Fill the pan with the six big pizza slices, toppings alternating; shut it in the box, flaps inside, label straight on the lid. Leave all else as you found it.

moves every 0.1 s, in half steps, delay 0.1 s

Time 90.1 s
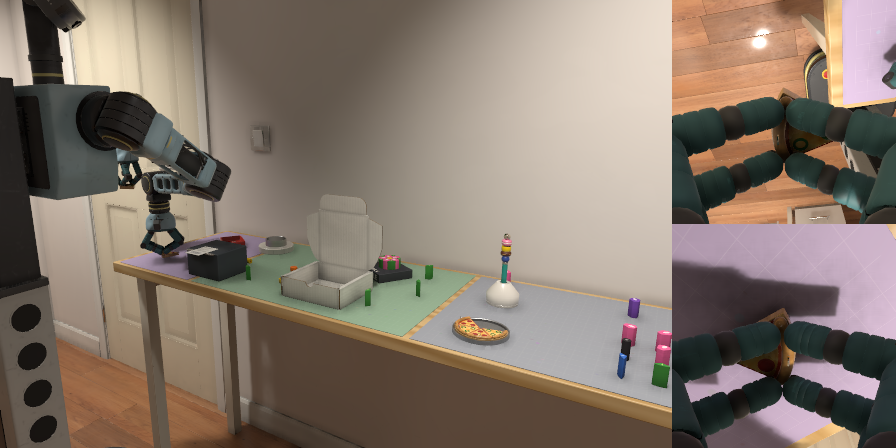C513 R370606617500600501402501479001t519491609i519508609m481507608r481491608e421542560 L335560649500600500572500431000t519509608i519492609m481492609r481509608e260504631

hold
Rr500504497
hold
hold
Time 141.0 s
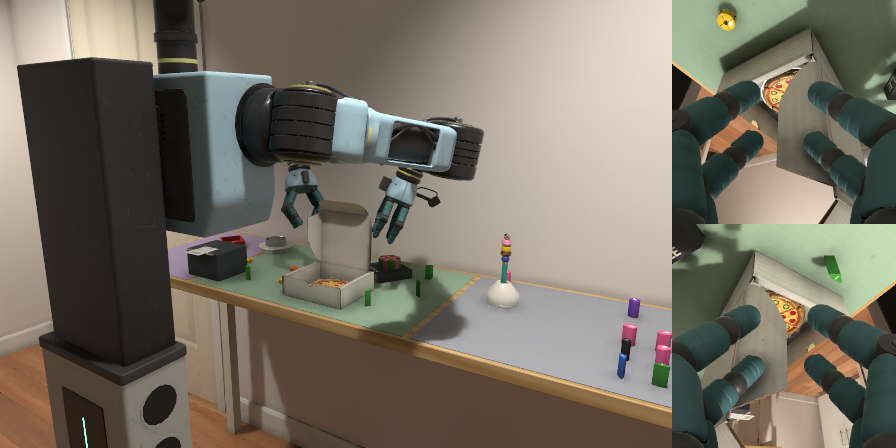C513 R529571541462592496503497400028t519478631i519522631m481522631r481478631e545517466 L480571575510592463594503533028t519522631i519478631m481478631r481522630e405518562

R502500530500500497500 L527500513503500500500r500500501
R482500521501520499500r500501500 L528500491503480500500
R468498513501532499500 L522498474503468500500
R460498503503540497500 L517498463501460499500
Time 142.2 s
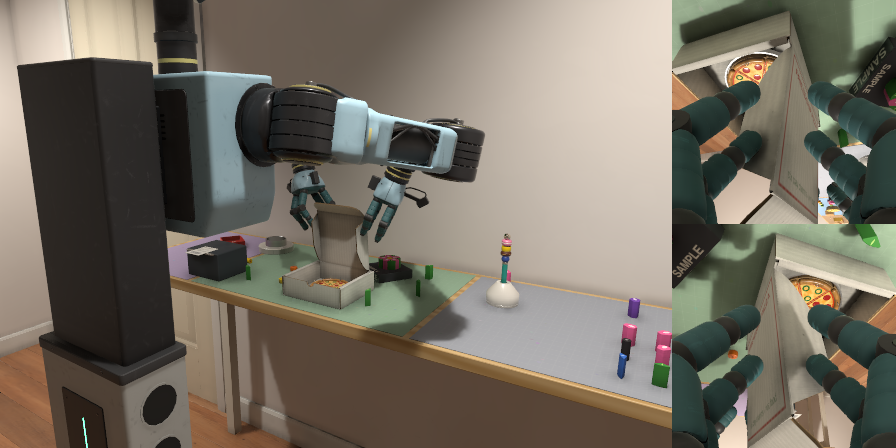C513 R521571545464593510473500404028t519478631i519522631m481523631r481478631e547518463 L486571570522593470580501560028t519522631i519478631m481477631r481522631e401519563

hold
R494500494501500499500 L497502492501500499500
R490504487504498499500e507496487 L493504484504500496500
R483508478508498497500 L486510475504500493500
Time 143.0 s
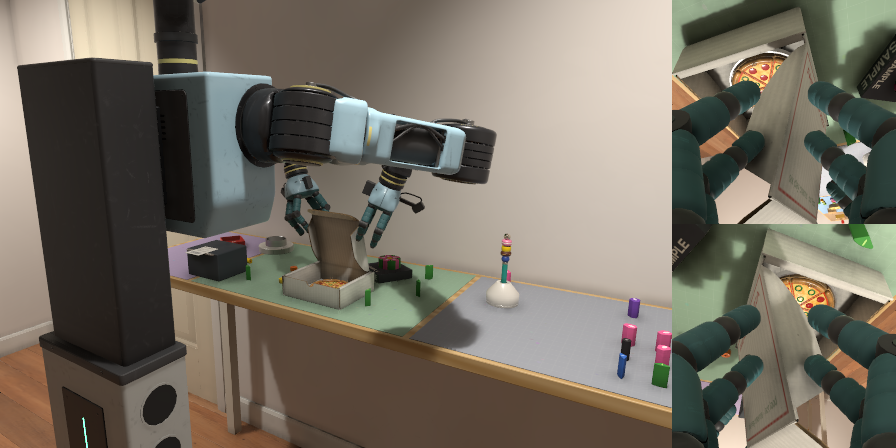C513 R518574540465592516474507404028t519478631i519522631m481521631r481478631e550518457 L483574565527593474580493559028t519522631i519478631m481479631r481522631e394521563

R474534461517502494500t500498500i500501500m500501500r500499500 L474534461511498486500t500501500i500499500m500498501r500501500
R476540462518500496500 L474538463510498484500
R477542466521500496500i500502500m500502500r500498500 L477540466511500483500t500502500i500498500m500497501r500502500e452510492
R481544470521498496500t500499500m500502501r500498500 L480542472513502482500t500502500i500498500m500497500r500502500
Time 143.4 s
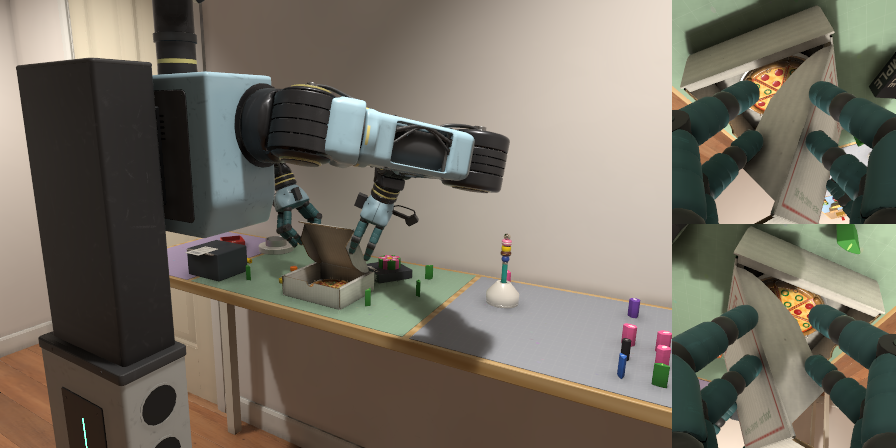C513 R514580534468591525474517405030t519477631i519523631m481522631r481476631e553520448 L479580559535592480579483559029t519523631i519477631m481478631r481523631e384523562

R484542476521496496500t500499500m500503501 L483544475513504482500m500497500
R489540480521494496500r500499500 L486542480513506482500r500502500
R490540485521492496500 L489540486511508483500
R493534487520492494500m500501500 L491534489513508484500m500499499r500500499
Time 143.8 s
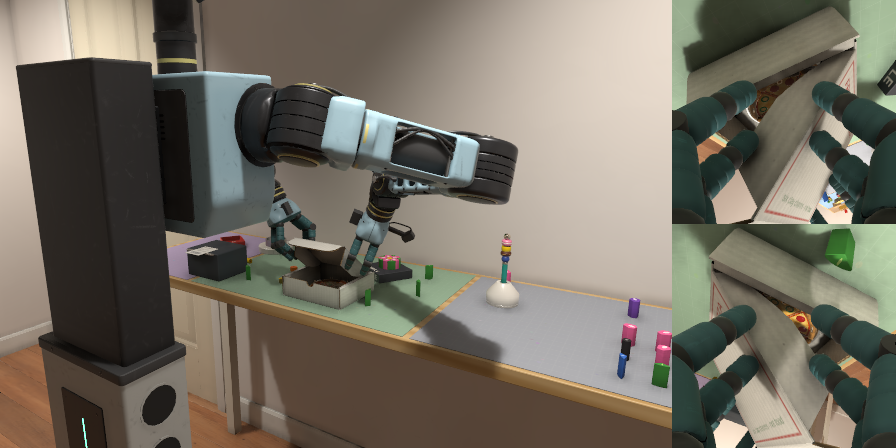C513 R512587530470588536477529407033t519476631i519524631m481525632r481474631e554523441 L476587555544589486578470555033t519525631i519476631m481475632r481526631e377525561

R494528489517492494500 L493528490511508486500t500502500i500498500m500498499r500501499
R503510489511494497500m500499499r500501500 L496522496513512482500
R511490486507498499500 L497516500515516476500t500502500i500498500m500498500r500501500
R501458473496512493500m500498499r500502500 L497512503515518473500r500501500
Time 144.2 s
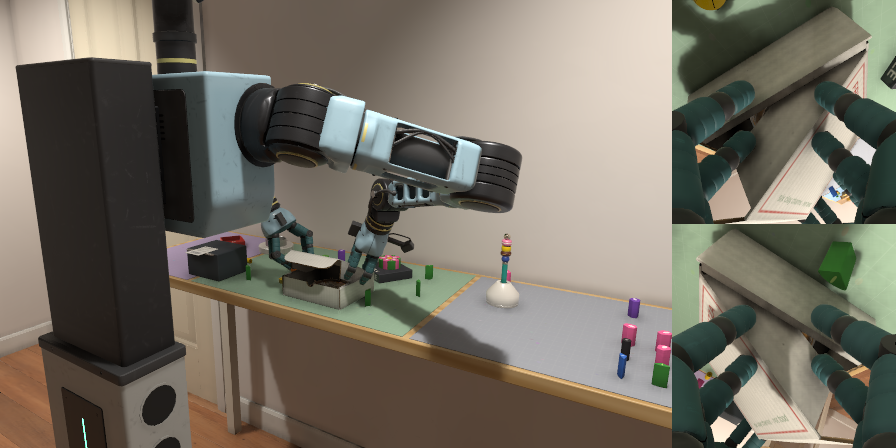C513 R512590529470586542482538410033t519476631i519524631m481526631r481474631e554525435 L476591554553584489577457547036t519526631i519474631m481472631r481527630e372528558

R478428456483528486500 L499510504515516473500i500499500m500499500
R447418459474542478500m500499500 L499508501511512480500
R423428475470550473500
R405450499470552471500e470490644 Lr500499501
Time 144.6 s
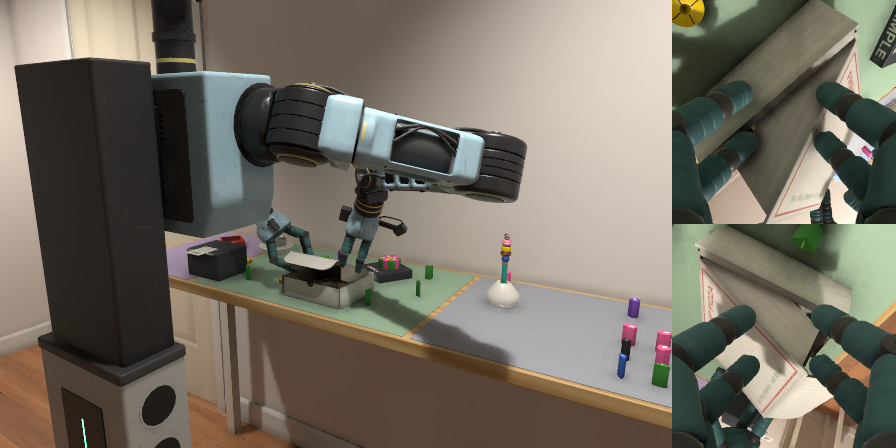C513 R505579522486592536468530410033t519476631i519524631m481525631r481475631e554521439 L475592555562578490575445538037t519527631i519473631m481474630r481529631e368528557

R397472516472550472500 L501506504m500497502r500498501
R398492526474544475500 Lm500496502
R408508530479536479500 Lr500497500
R431520530487524485500 Lm500495503r500497500
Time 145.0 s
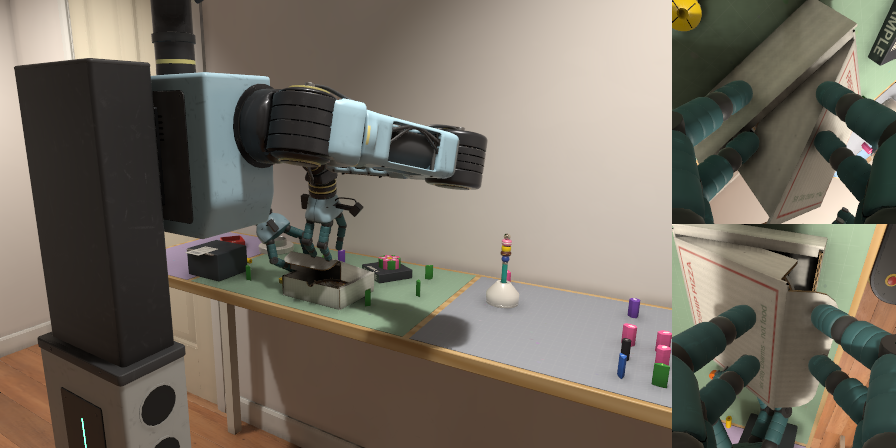C513 R492576525506597524451524416033t519476631i519524631m481525631r481475631e548521459 L475592555563577489574445537038t519527631i519473631m481475630r481529631e368528557

R456528524 Lm500494503
R479530516497506497500 Lr500496500
R493530507 Lm500493502
R499526501511500494500 Lm500492502r500496499
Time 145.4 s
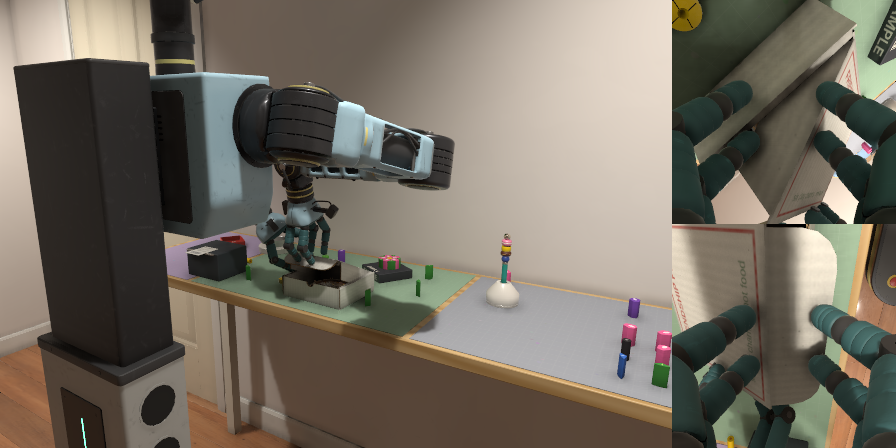C513 R484581529513597518445522420033t519476631i519524631m481525631r481475631e539523473 L475592555563577489574445537038t519527631i519473631m481476631r481529632e368528557

R501524499524500484500i500501500 Lr500496499
R501520499532500479500 Lm500491502
R503518503534500477500
R506518506530500481500i500501500 Lm500490502
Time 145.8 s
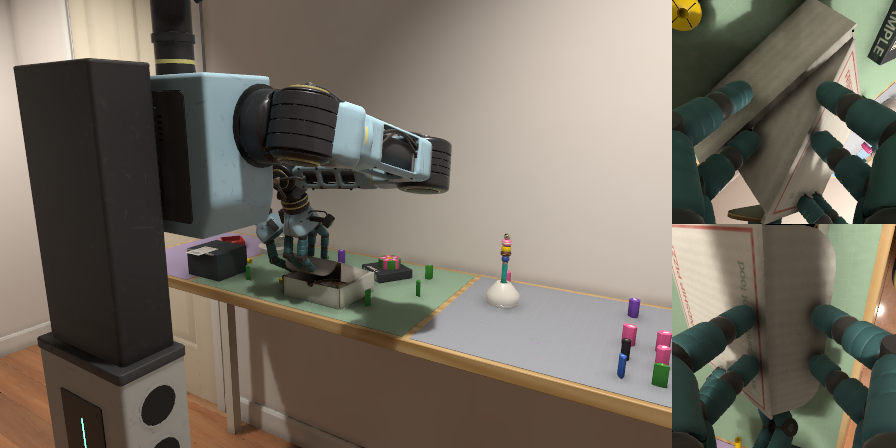C513 R485584529521593530447537423033t519476631i519524631m481525631r481475631e538525473 L475592555563577489574445537038t519527631i519473631m481475631r481527631e368528557

R509516511523500486500 Lm500489502
R511514514
R514514517503500500500t500500499 Lm500488502
R517512520493500504500
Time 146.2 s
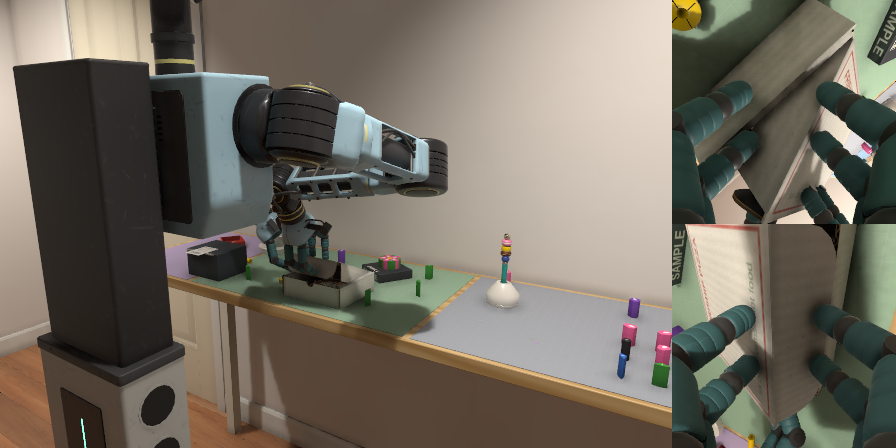C513 R486586531528587541451550428034t519475631i519526631m481525631r481475631e537526474 L475592555563577489574445537038t519527631i519473631m481475631r481526631e368528557

R516510521486500509500 Lm500488502
R516508518489500509500 Lm500487502r500499500
Ri500497499m500498499r500503499
Rt500504499i500491498m500492498r500508498 Lm500486502
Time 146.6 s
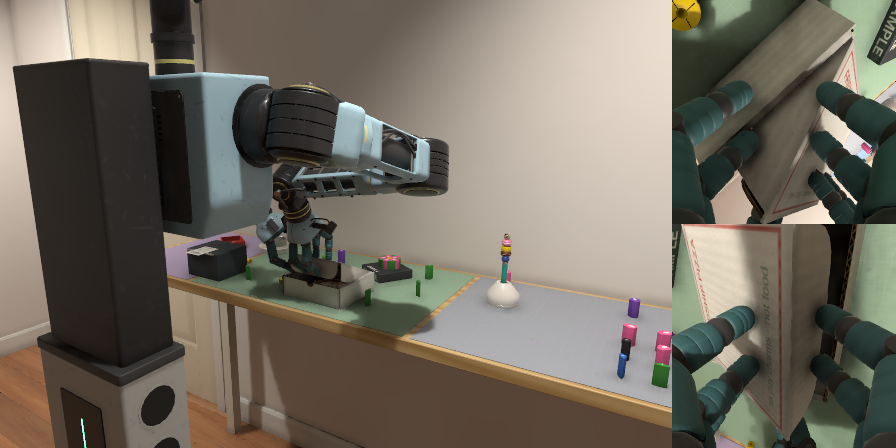C513 R488587534525590536449543426035t519475630i519527631m481526631r481475631e537526473 L475592555563577489574445537038t519527631i519473631m481475631r481526631e368528557

R503504503499500501500i500490498m500490498r500508498
Lr500500499
Rt500503500 Lm500485501
R503502500i500494498m500494499
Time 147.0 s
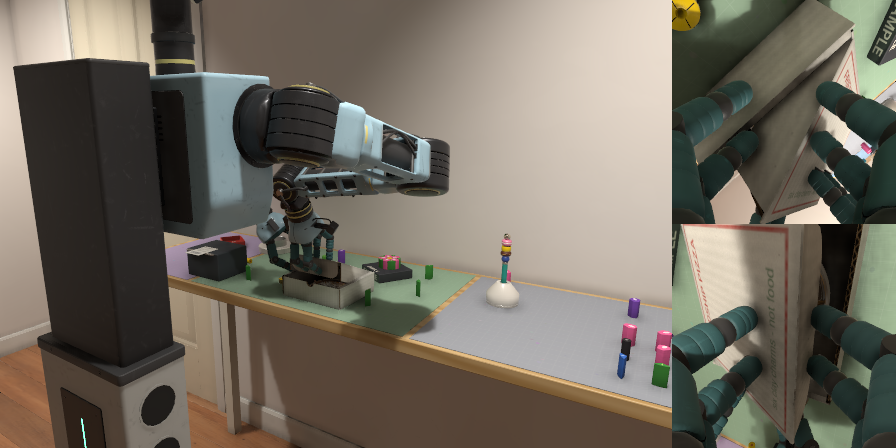C513 R488587535524590535449543426030t519477630i519523631m481522630r481477630e537526473 L475592555563577489574445538038t519527631i519473631m481474631r481526631e368528557

Rm500495499
Rt500502500i500496499m500496499r500505500 Lm500485502r500501501
Rt500501500i500498499m500498499r500503500 Lm500484502
R503506500t500499501i500499500m500499500r500501501
R503512500i500500501m500501500r500500501
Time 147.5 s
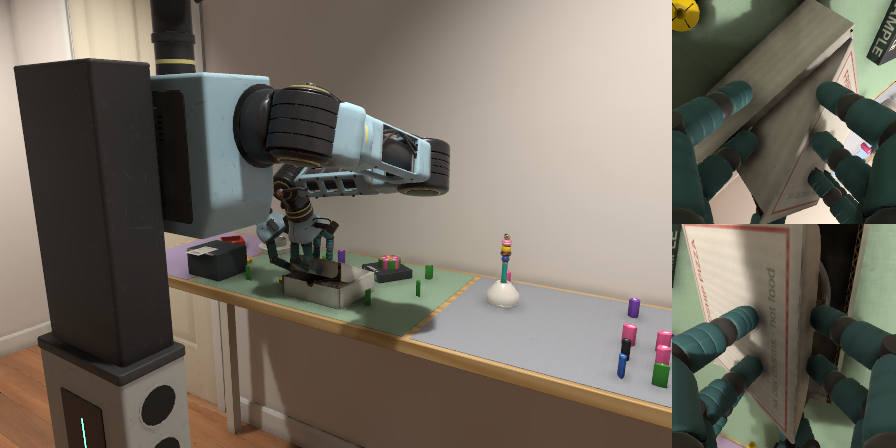C513 R488587535524590535449543426030t519477630i519523630m481523631r481477630e537526473 L476592555563577489574445538038t519527631i519473631m481474630r481527631e368528557

R503518500501500499500t500499500
R501522499504500496500t500499500i500499500r500499500 Lm500483502
R500526497506500494500i500500499
R500528494504498496500t500501500i500497499m500498500r500503500
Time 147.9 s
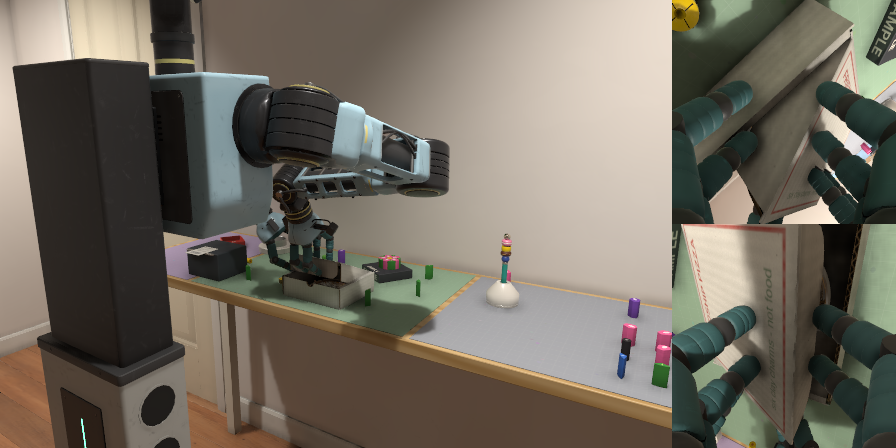C513 R488587534525589537449545427033t519475630i519525631m481524631r481476631e537526473 L476592555563577490574444537038t519527631i519473631m481474630r481527631e368528557

R499530493t500506499i500492498m500493498r500509498
R499530493493500504500
R499530493482500510500r500512498 L499506501m500482503
R499530493472500517500e501500499 L499502501
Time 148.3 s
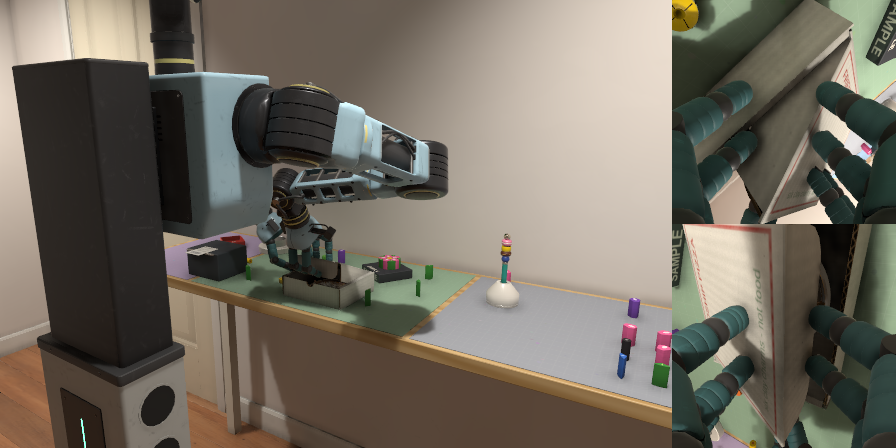C513 R487588534527587541451549428034t519471630i519522630m481521630r481471630e537527473 L476592555563577490574444537038t519527631i519473631m481474631r481527631e368529557

R499534493463500523500r500513499 L496494504
R503502503506500497500e497504500 L501502501
R501502501500500500500 Lm500482501
R500502503497500503500 Lm500483500
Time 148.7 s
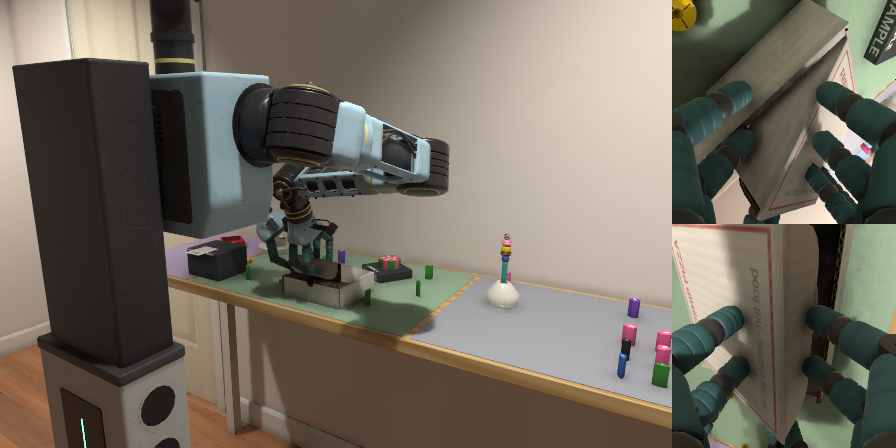C513 R487588533525590536449543426034t519471630i519521630m481520629r481471630e537526473 L476591555563577490574444537038t519527631i519473631m481472633r481527631e368528557

R499504499490500507500 L500506500500500500500
Rt500507499m500495499
R499504499 L497506500m500485500
R501500501493498504500 L493504501
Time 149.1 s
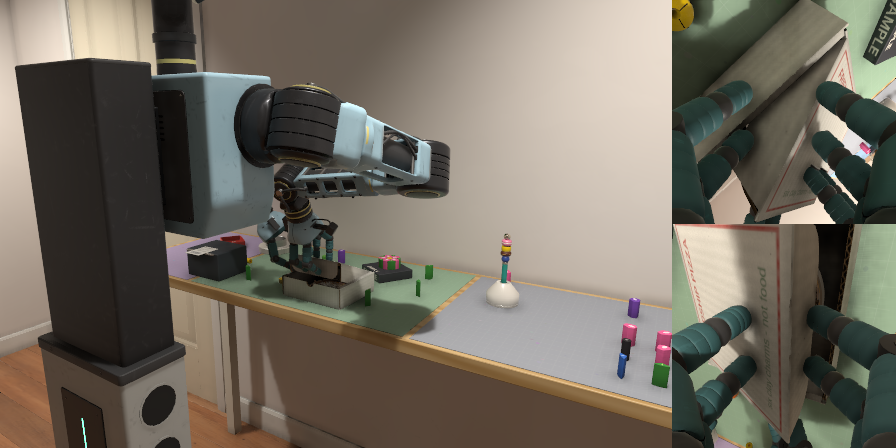C513 R487587534523591534448541425032t519473630i519521630m481521630r481473631e537526473 L476591555563577490574444537038t519527631i519473631m481471632r481527631e368528557

R504496504i500495498e503486503 L489500506
Re501492501 L484490507
R501502499497500500500 L483476509m500486500
R499506496501500499500i500495499m500496499 L489460506m500492500
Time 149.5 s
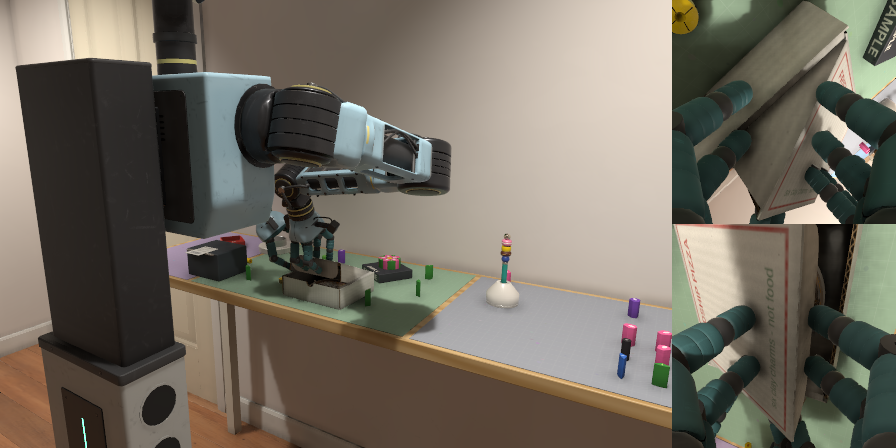C513 R488587534522592532448539424030t519476630i519522630m481521630r481476631e537525473 L475591556563577490574444537038t519527631i519473631m481466632r481527631e366528557

R497512492504500496500 L494448503m500508500
R497516492507500496500i500496499 L497442500m500513499
R496516493507500496500t500502500i500498499m500498499r500505499 L499446499m500513499
R497512494t500501501i500499500m500499500r500503500 L500464497
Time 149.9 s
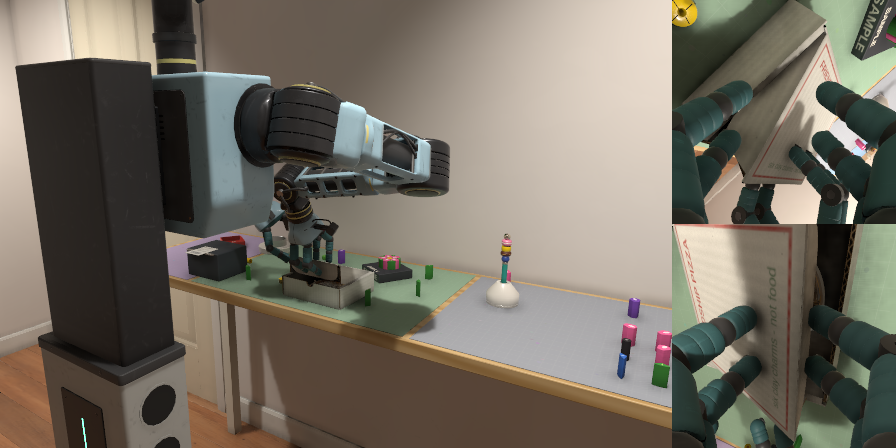C513 R487588534523591534449542425029t519476630i519522630m481521630r481477630e537526473 L473584557563577490574444537038t519527631i519473631m481465632r481527631e364525557

Rt500500501i500500501m500501500r500502500
Rr500502500 L501494499
Rt499500500i500499500r500501500
Ri500499499m500499500
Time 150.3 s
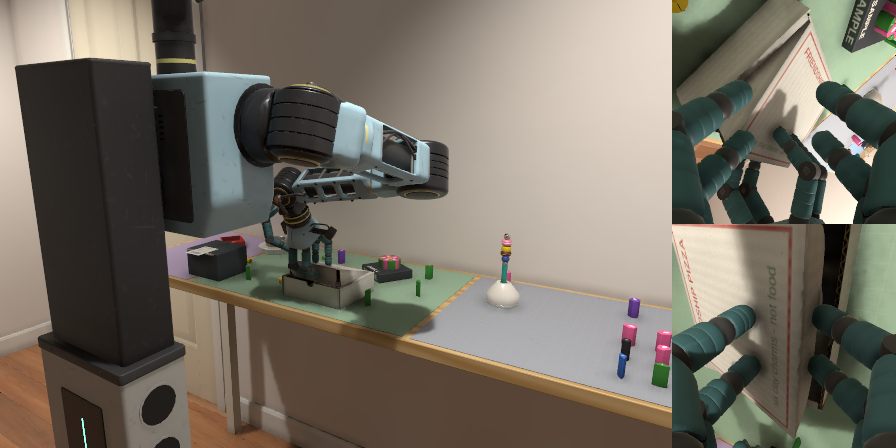C513 R487590533525590536449544426033t519475631i519525631m481524631r481476631e537527473 L473579557563577490574444537038t519527631i519473631m481472631r481527631e363523557

Rm500499500r500501500
hold
Rt501500500
Rt501501499i500496499m500497499r500503499
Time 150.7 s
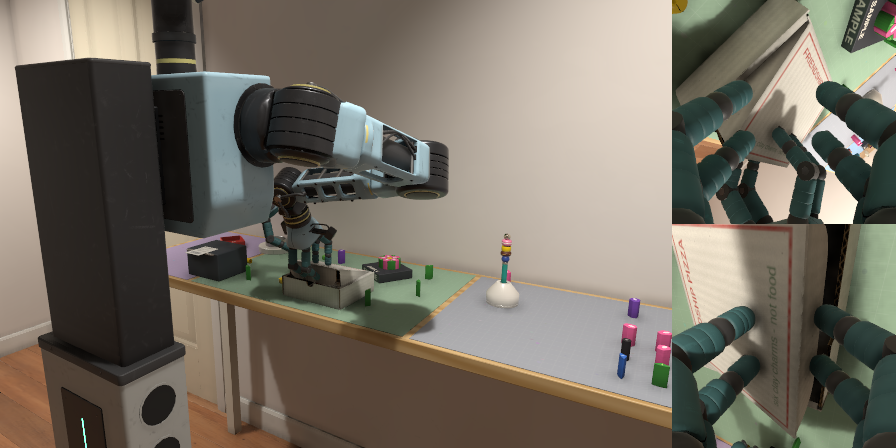C513 R487590533525590536449544426035t518475631i519526631m481525631r481475631e537527473 L473579557563577490574444537038t519527631i519473631m481472631r481527631e363523557

Rt500502499i500495499m500495499r500504499
Ri500493499m500493499r500505499 L501500499
Rt500504499i500490498m500490498r500507498
Rm500490497r500508498
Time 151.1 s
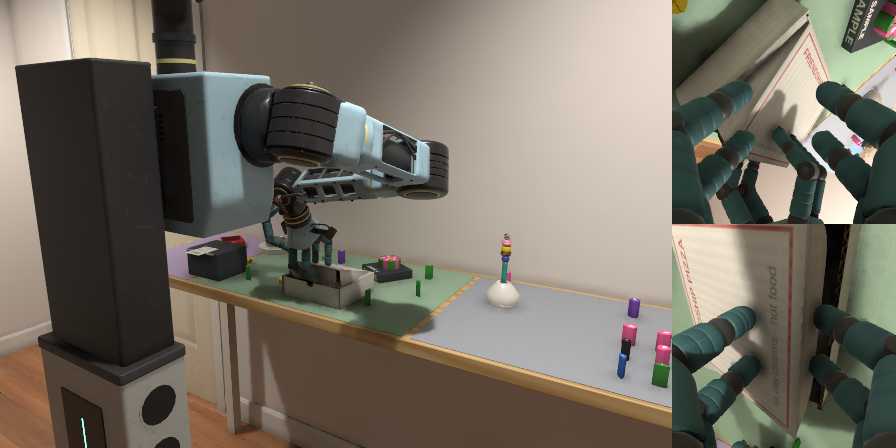C513 R487590533524590536449544426033t518476630i519524631m481524631r481476631e537527473 L473579557563577490574444537038t519527631i519473631m481472631r481527631e364523557

Ri500493498m500493498r500507498
Rt500501500i500496499m500496499r500504499
Ri500498500m500498500r500503500
Rt500499501i499500500m499500500r500501500
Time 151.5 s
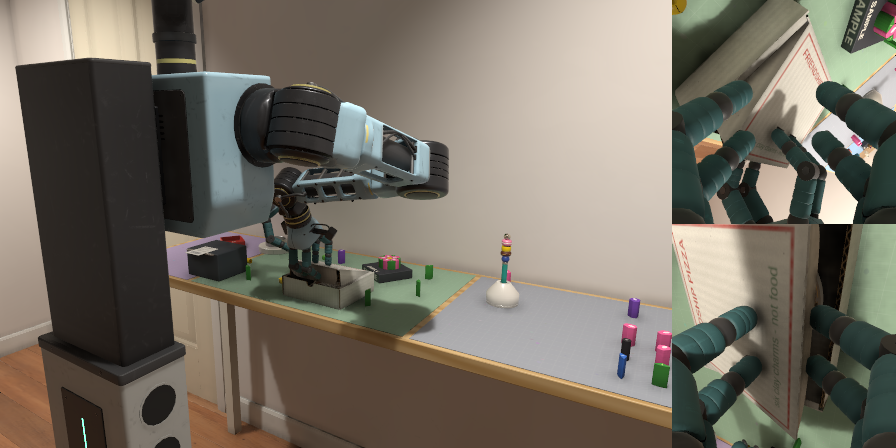C513 R487590534525590536449544426031t519476630i519523631m481522631r481477630e537527473 L473579557563577490574444537038t519527631i519473631m481472631r481527631e364523557

R503502500501500499500
R506504503504500496500i500500499m500501500r500501500
R506508500507500493500
R501510496t500499500i500499500r500500501
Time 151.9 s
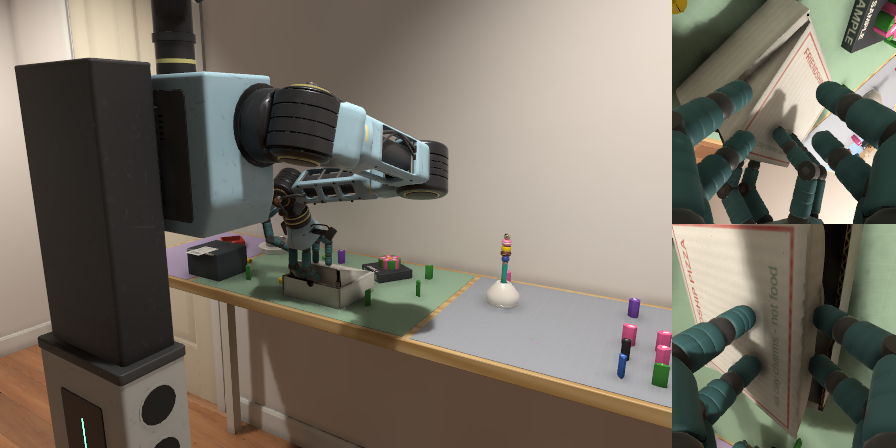C513 R487590534526589538450546427034t519475631i519525631m481525631r481476631e537527473 L473579557563577490574444537038t519527631i519473631m481472631r481527631e364523557

R499510493500500500500t500501500i500498500m500499500r500501500
R497510492492500506500i500496499m500495499r500503499
R499510493482500513500t500503499i500494499m500494499r500505499
R499508493473500519500
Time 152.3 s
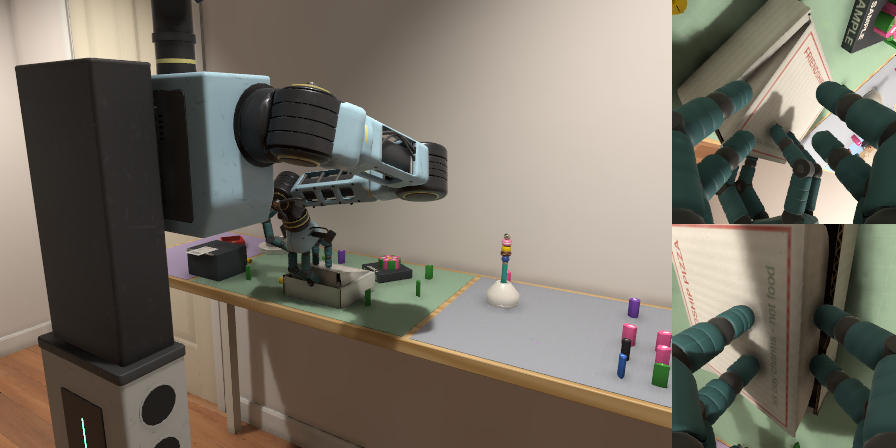C513 R487591533525590536449544426035t519475631i519525631m481525631r481475631e537528473 L473579557563577490574444537038t519527631i519473631m481472631r481527631e364523557

R499508493468500521500i500494499m500494498
R499508493466500523500i500496499m500496499
R499510493469500523500t500501500i500498500m500498500r500505499
R497510494472500520500t500501500
